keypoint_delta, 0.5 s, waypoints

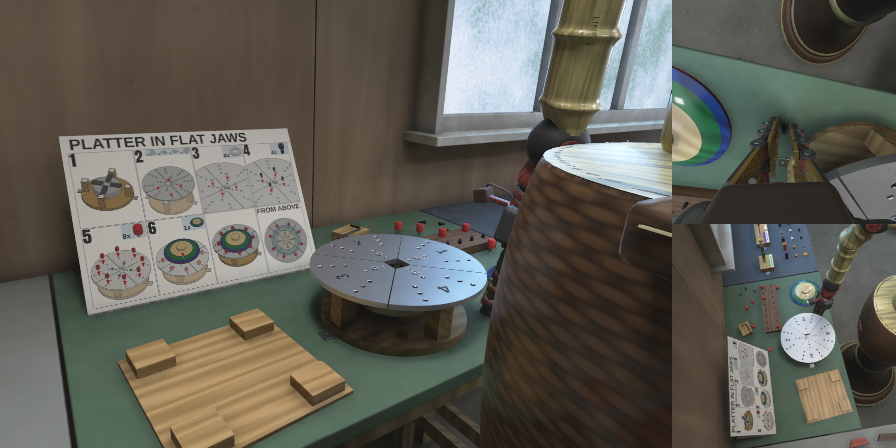R 277 359 685, -15 98 14, -68 0 -74, 17. Camera 1202, 1 32 95, 100 -3 0

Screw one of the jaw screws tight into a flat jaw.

R500502499495501494506501506
